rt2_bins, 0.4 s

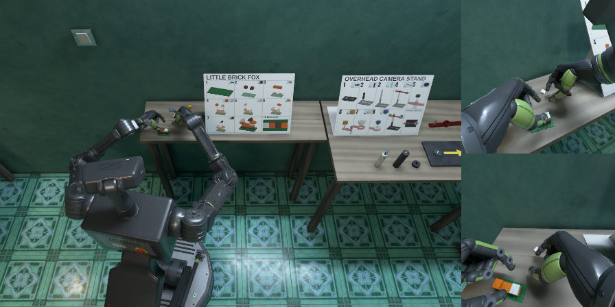R 613 41 824, 0 63 -78, 100 -1 -1, 15, tips 16 26 125, 16 69 125, 7 43 73, -10 40 66, -21 39 59. L 556 82 846, 24 -48 -85, -97 -13 -20, 15, tips 15 -25 125, 15 -68 126, 7 -43 73, -10 -40 66, -22 -39 59. Base. Camera -354 -431 2108, 54 10 -84, 19 -98 0

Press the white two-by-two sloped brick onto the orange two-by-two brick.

0 149 132 123 121 130 77 214 128 128 128 128 128 128 127 128 129 128 128 128 128 128 128 135 130 122 101 80 133 212 128 128 128 128 128 128 128 128 128 128 128 129 128 128 128 128 128 128
